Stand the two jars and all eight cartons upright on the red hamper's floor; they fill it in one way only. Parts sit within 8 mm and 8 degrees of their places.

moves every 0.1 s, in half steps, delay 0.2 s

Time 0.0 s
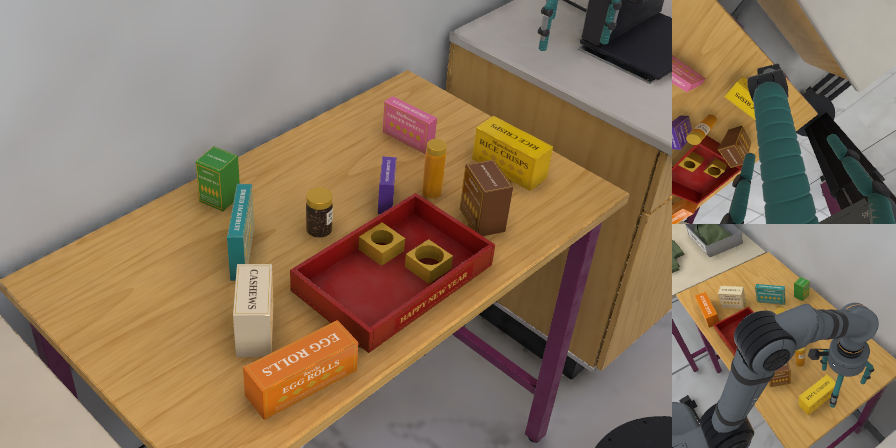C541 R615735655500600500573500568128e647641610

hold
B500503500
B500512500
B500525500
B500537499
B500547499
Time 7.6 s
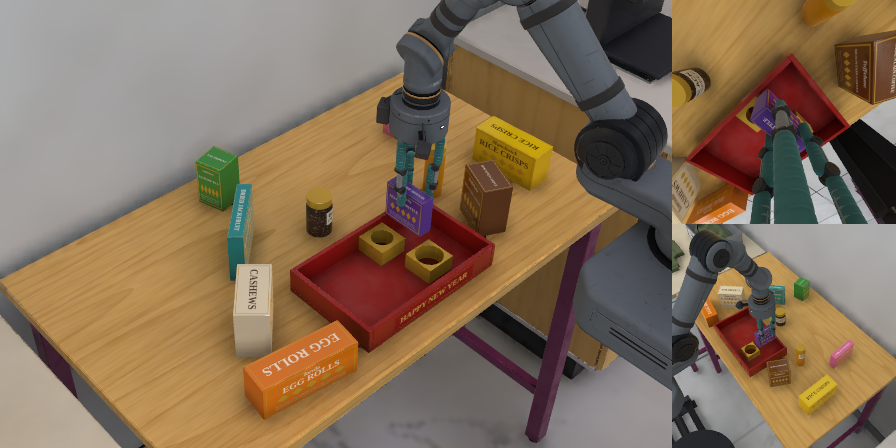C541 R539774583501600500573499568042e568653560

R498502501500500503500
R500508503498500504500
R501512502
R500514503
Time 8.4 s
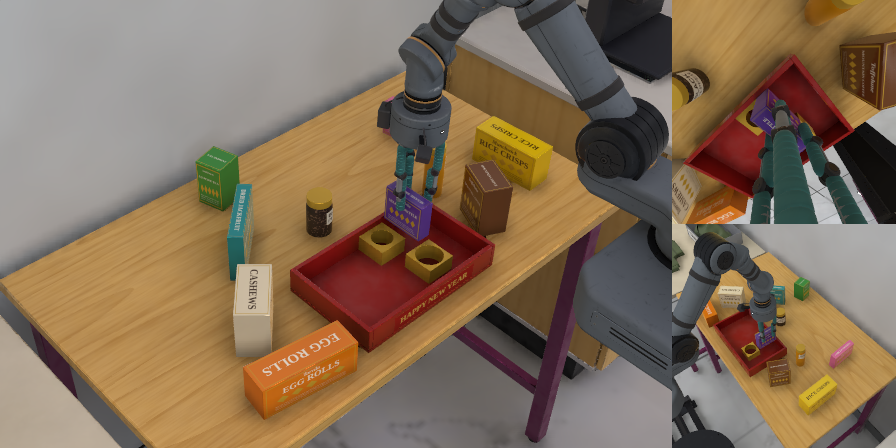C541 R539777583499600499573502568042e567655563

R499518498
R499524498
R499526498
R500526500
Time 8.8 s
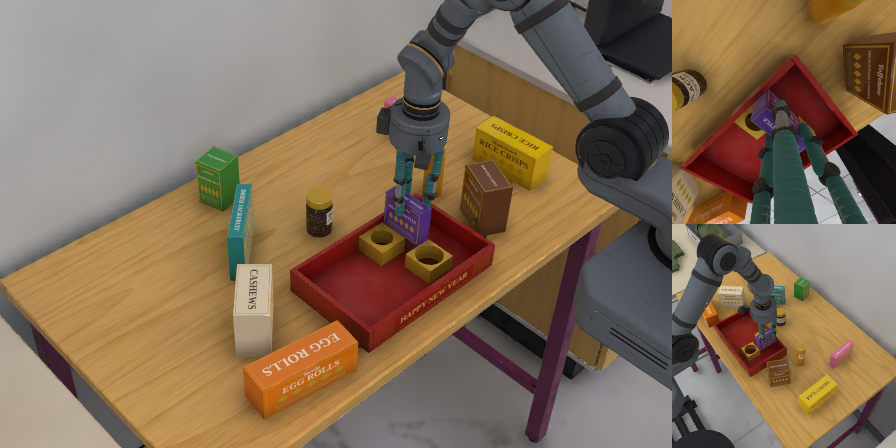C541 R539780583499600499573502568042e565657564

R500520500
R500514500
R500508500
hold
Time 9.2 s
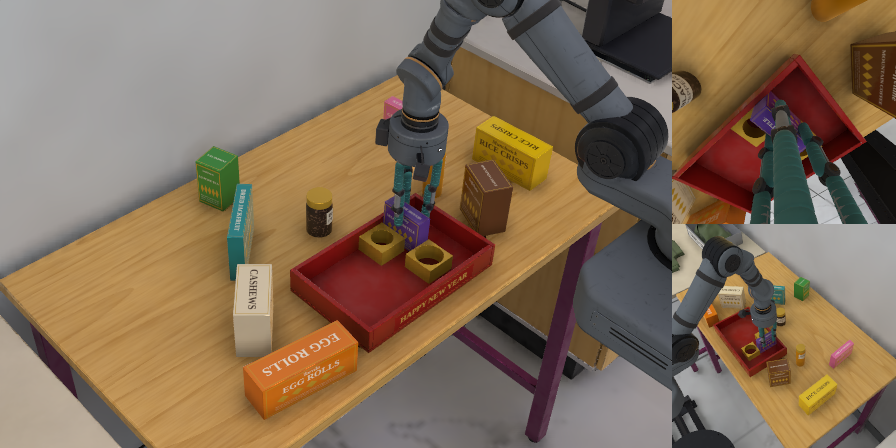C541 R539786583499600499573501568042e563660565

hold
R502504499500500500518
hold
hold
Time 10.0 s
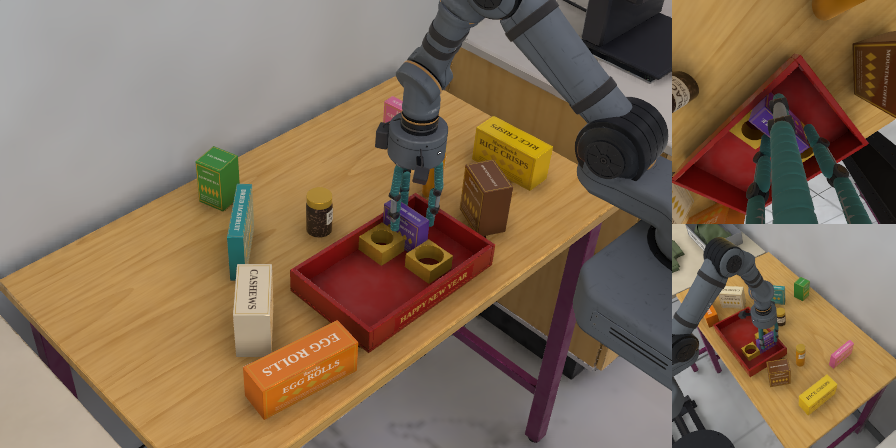C541 R539787583499600499573502568060e562661566

hold
R500480500
R500458500
R502444499
R500440494500498500540
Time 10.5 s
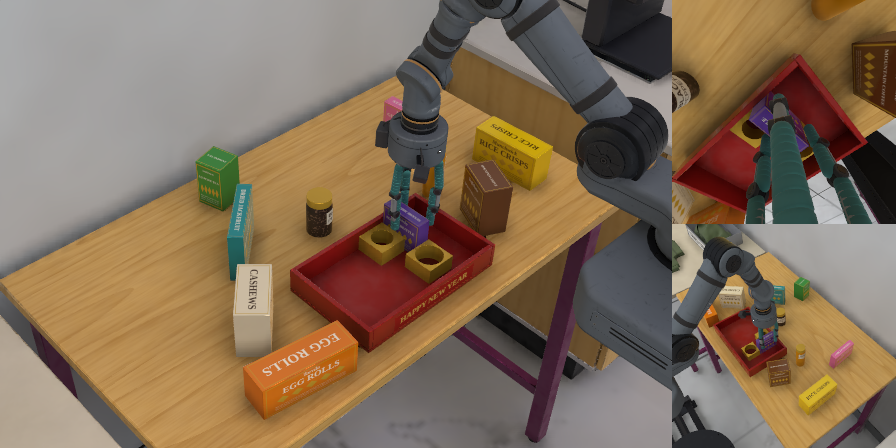C541 R539785583499600499573502568060e563660565

R484450472500486500540
R468466446499472498540
R459484430500464497539
R457498427502462499500
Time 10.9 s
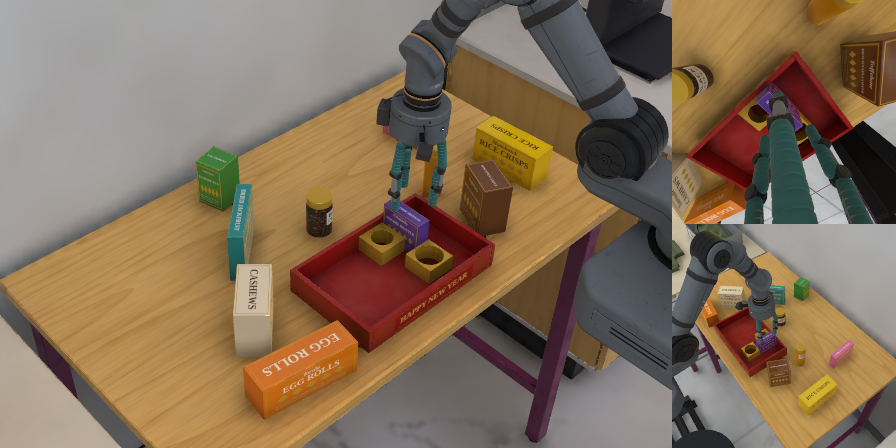C541 R538773581498600499570502571068e568652559

R460506427500464500500
R461506428500464500500
R458504428500462500500
R458504428500462500500
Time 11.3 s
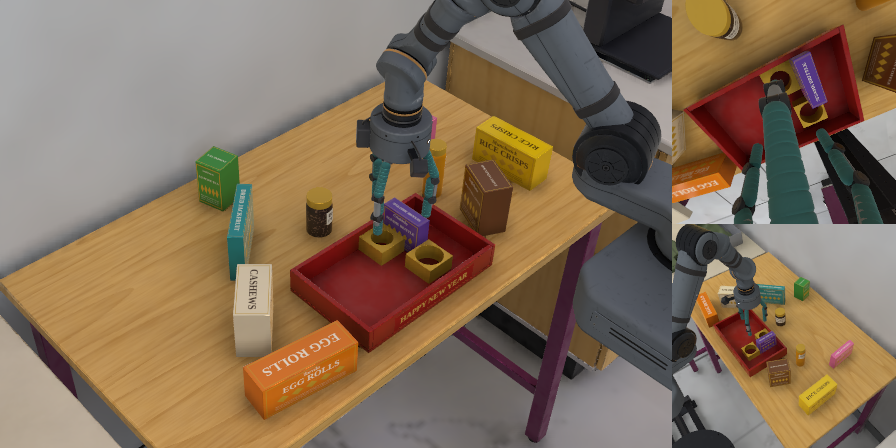C541 R529772565500600499548501588103e562651549

R460504427499464498500
R460504427499464498500
R459504430498462501500
R459504430498462501500
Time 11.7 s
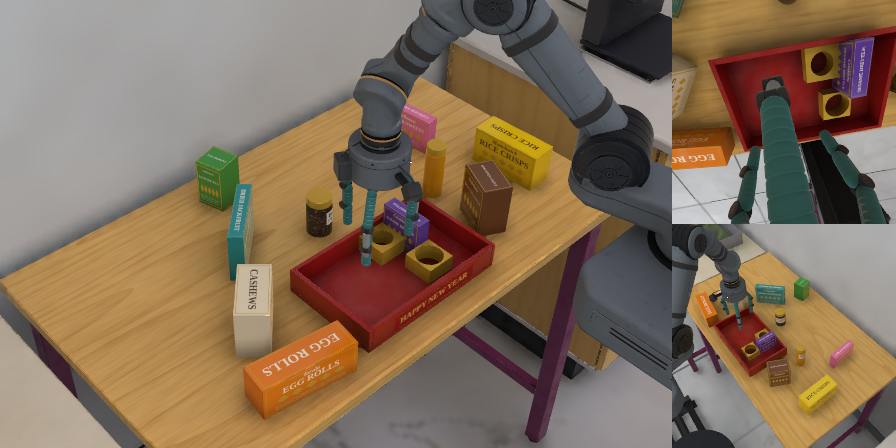C541 R520772549501600500521500598107e556653539

R461504428500464500500
R460504427500464500500
R460504427500464500500
R458506428500462500500
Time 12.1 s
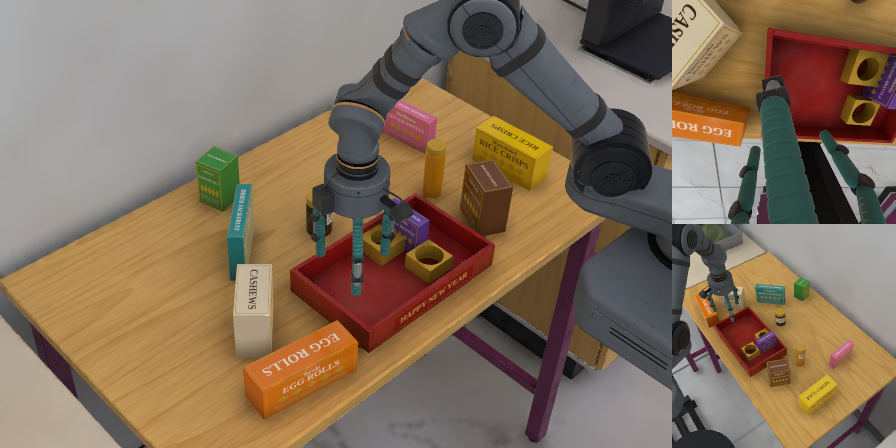C541 R511773534501600499492501600107e550655529

R458506428498462501500
R459506430498464501500
R465510436500468500500
R469518445501472502500
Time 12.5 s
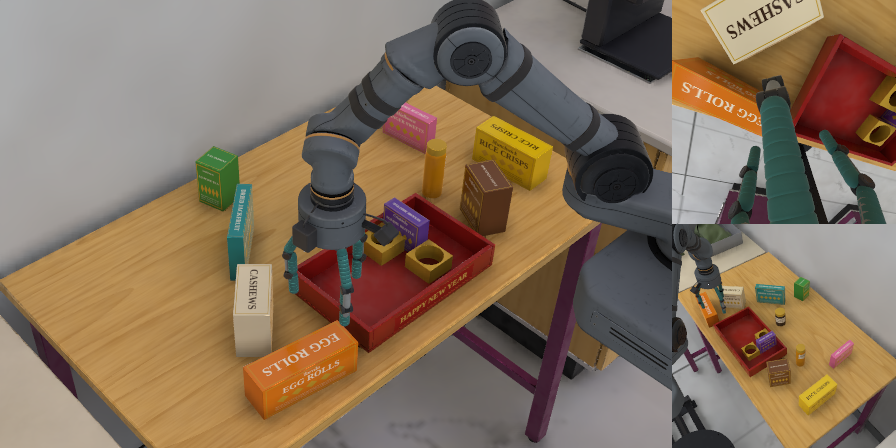C541 R502775518502600500464501593107e544660518

R478528461500480503500
R486532477498488501500
R492522491
hold
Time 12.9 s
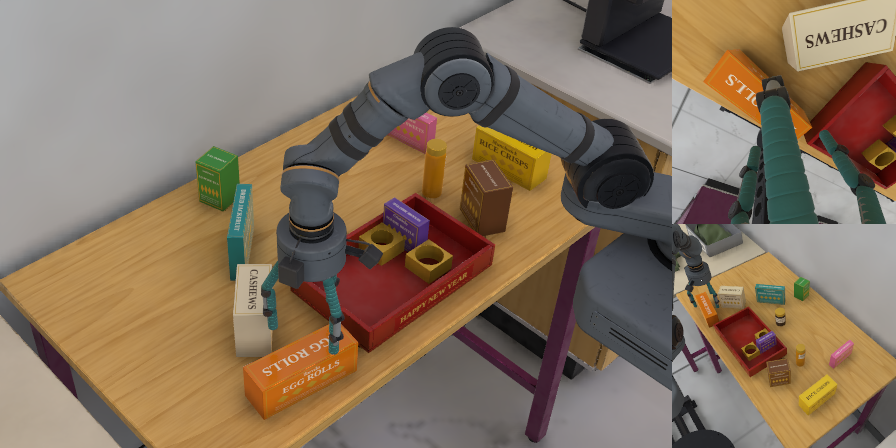C541 R495779506502600500445500584107e539666510

hold
hold
hold
R500510503501498502500
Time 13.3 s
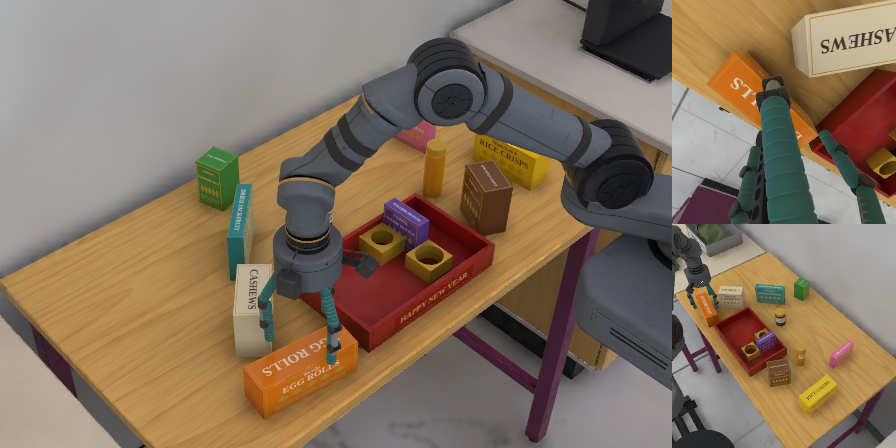C541 R494781505501600500443501582107e537668509

R500522506
R500530506
R500530503498500501495
R498524501
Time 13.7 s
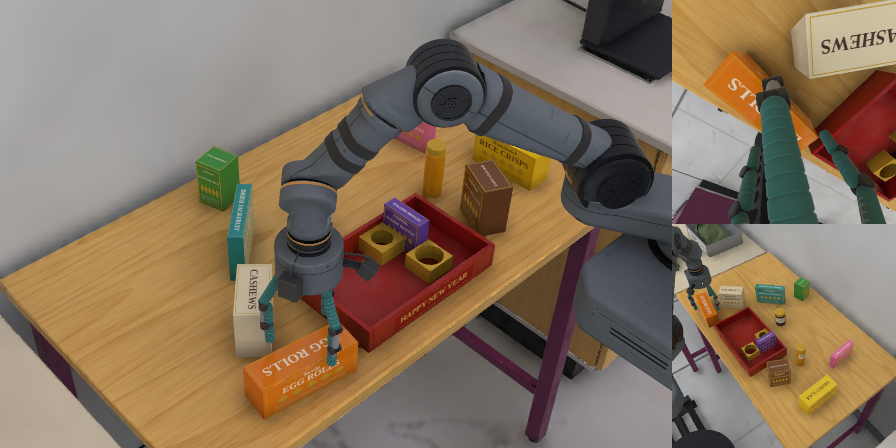C541 R494783505501600500443500582107e537669509

R499516498
R500508497
R502504499
hold
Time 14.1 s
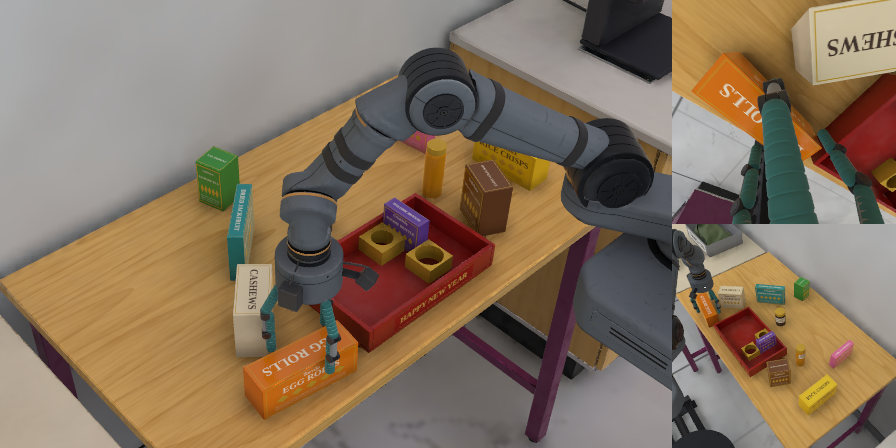C541 R494789506500600500443500582102e535672510

R500500500500500500477
hold
hold
hold
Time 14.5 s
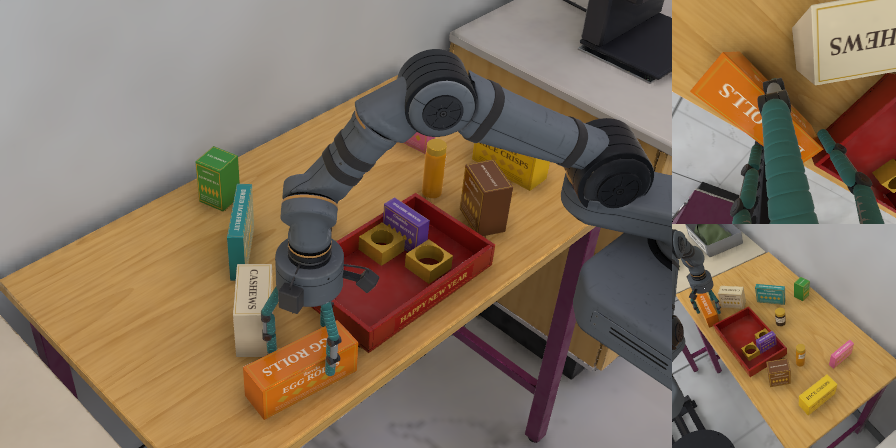C541 R494789505500600500443500582101e535672510

hold
hold
hold
R500500500500500500497
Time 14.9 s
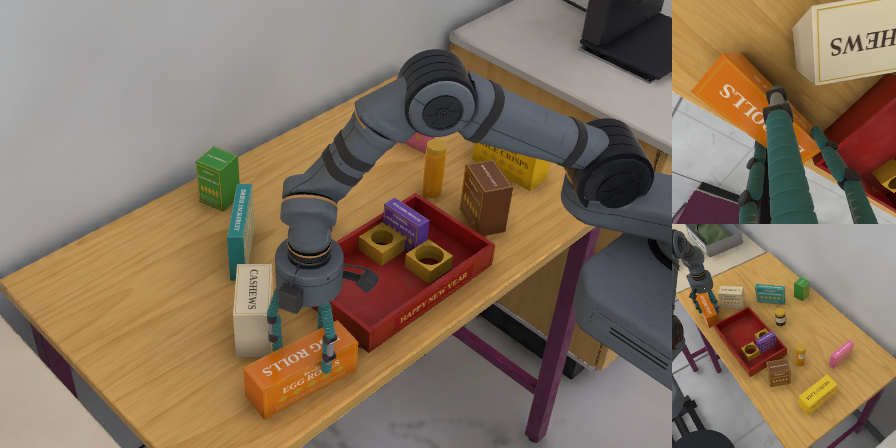C541 R494789505500600500443500582082e535672509

R500500500500500500497
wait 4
R504470505500502500500
R509438511500504500500
R518414519500510500500
R526406528500516500500
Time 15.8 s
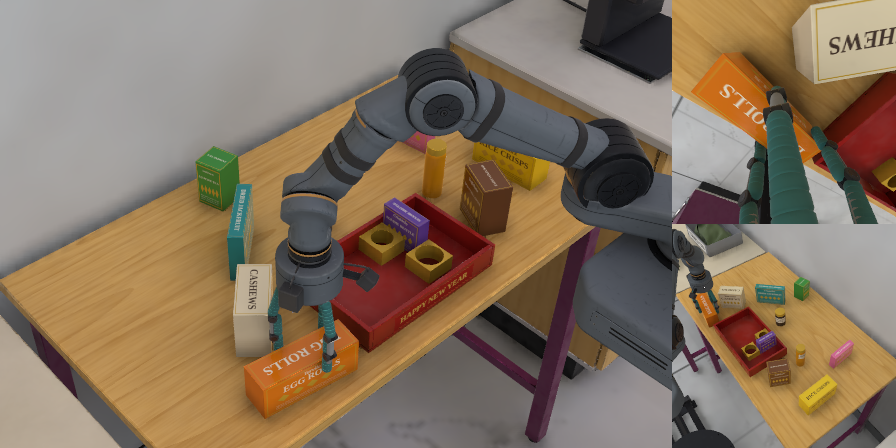C541 R495787506500600500443500582081e536671510

R531406534500518500500
R536412540500520500500
R545434548499526498500
R553460560499532498500
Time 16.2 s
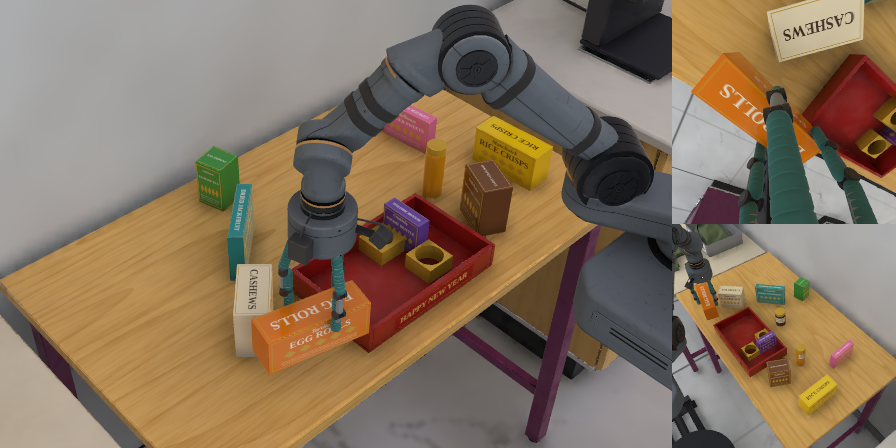C541 R500768511499600500452500588081e546657514

R558484566499536498500
R559498568500536497500
R561504566500536497500
R561506566500536500500
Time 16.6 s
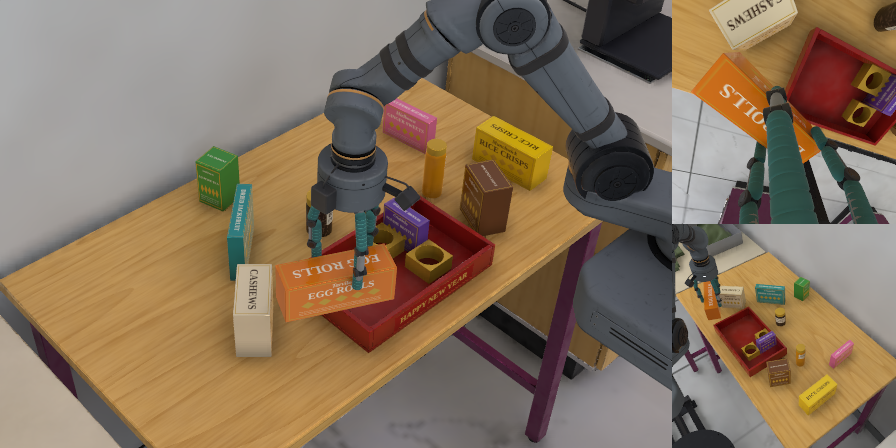C541 R511758523499600499473500596081e558648522

R561506566500536500500
R560504565499536498500
R558504566499536498500
R558506566499536498500
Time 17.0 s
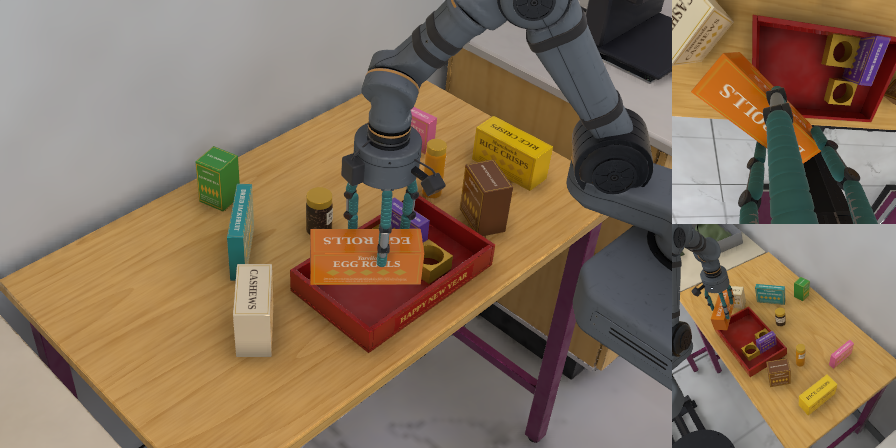C541 R524759538499600500500500600081e566644531

R558506566500536500500
R557504565500536500500
R557504565502536499500
R557504565500536497500
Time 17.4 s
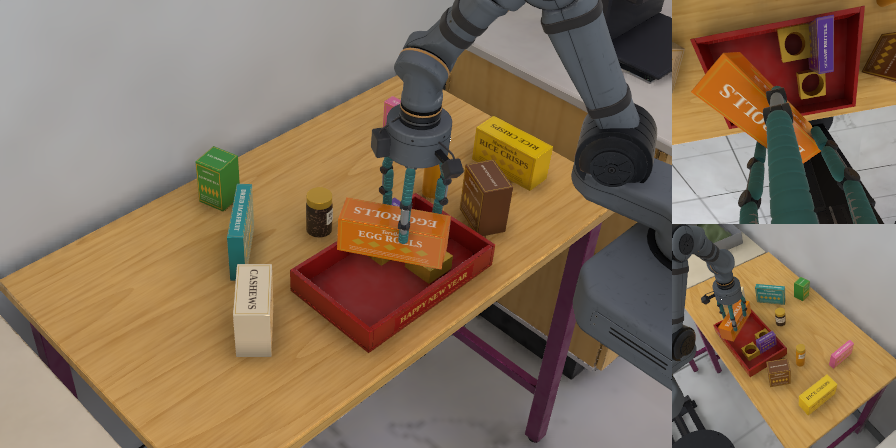C541 R537761552499600499528501596081e574642540

R557506565499536498500
R554506564500536500500
R549506558500532500500
R541508549500528500500
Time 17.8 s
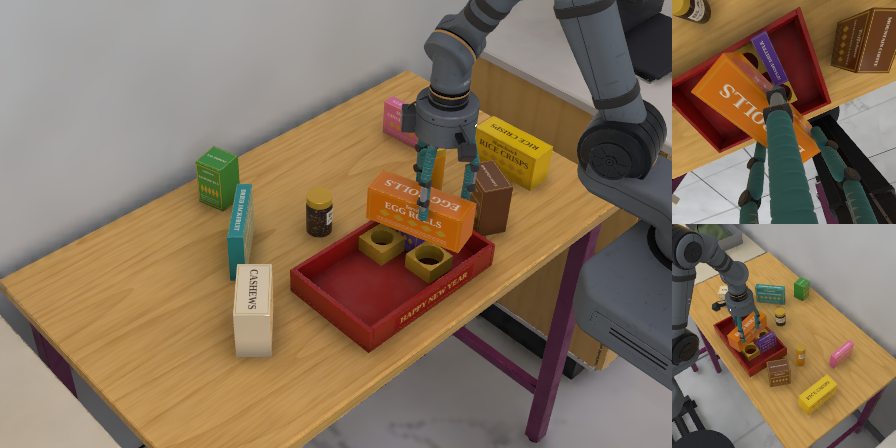C541 R549762567500600499553501585081e580641548

R531514537500522500500
R523516528502516499500
R512510514
R504502505
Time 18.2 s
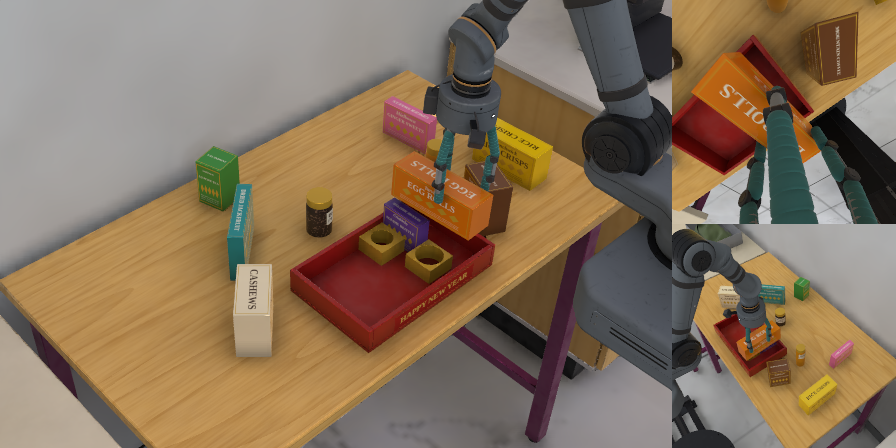C541 R558765578499600498570502571081e585642556

hold
hold
R499502498501500502500
R497508497
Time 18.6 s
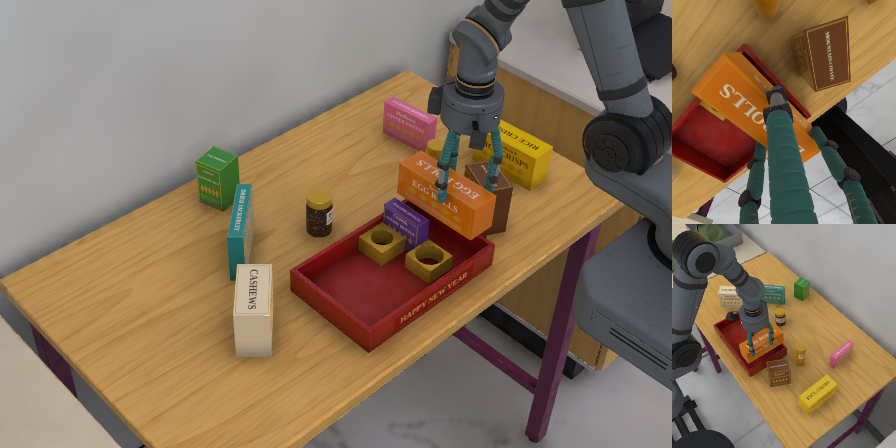C541 R560766579500600499573501569081e584643558

R499512496
R500516497
R499524498
R496530498
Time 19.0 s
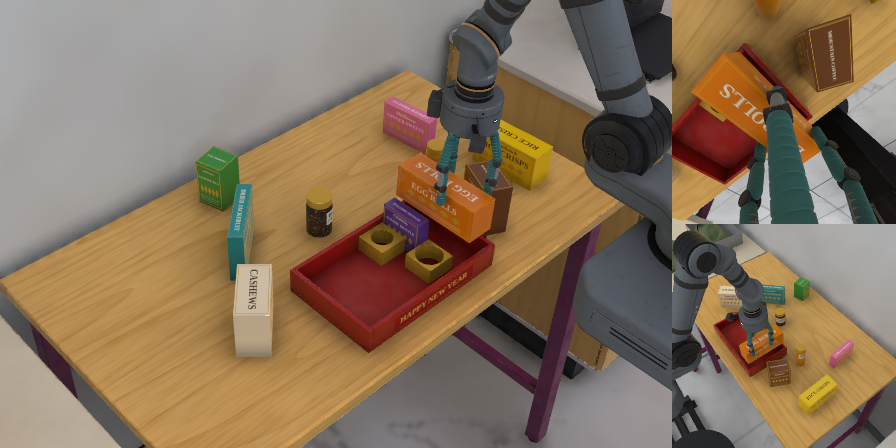C541 R560768579499600500573501569081e583644558

R497534497
R499532498
R501524502
R503514503
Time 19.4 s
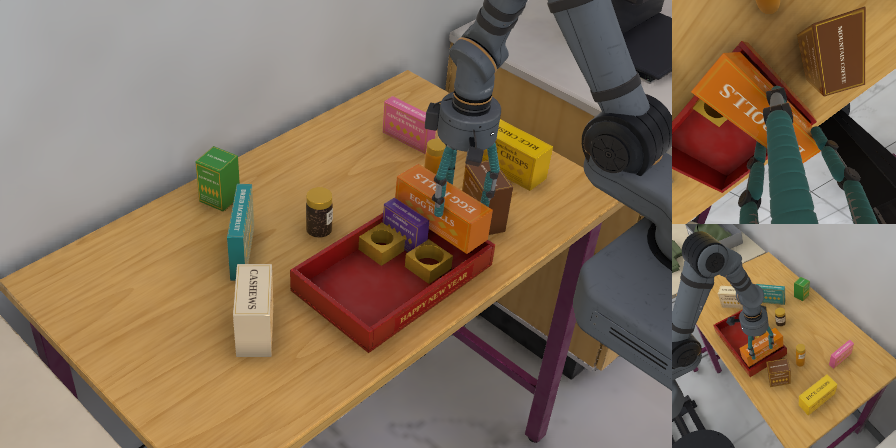C541 R559775579499600499573501569081e579647562

R503510503
R502512499
R499518498
R497524497
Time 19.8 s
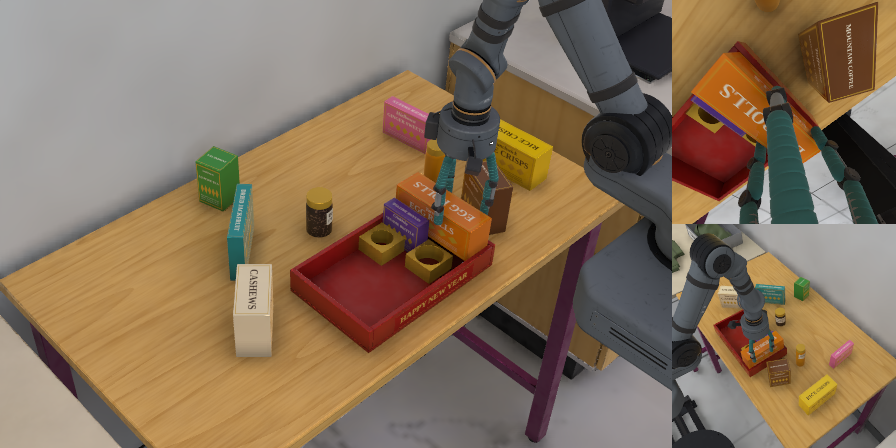C541 R560779579499600499573501569081e576650564

R497526500
R500524500
R500518500
R500512500
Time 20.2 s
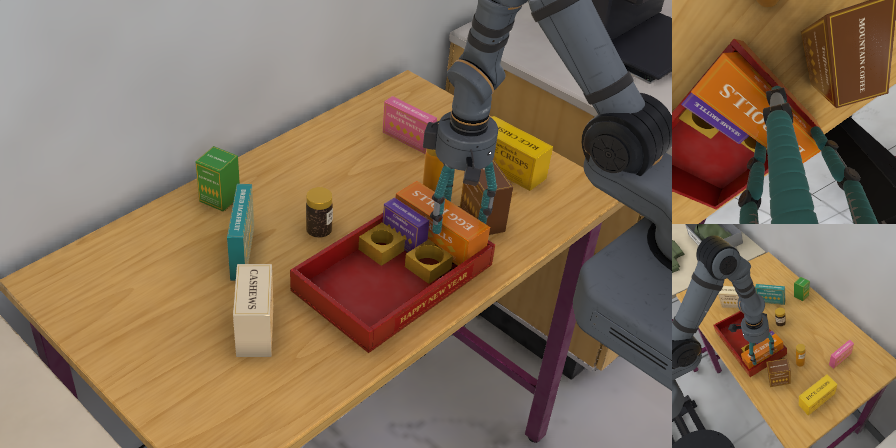C541 R559783579499600499573501569081e573654567

R500506500
hold
hold
R500502500502502499517
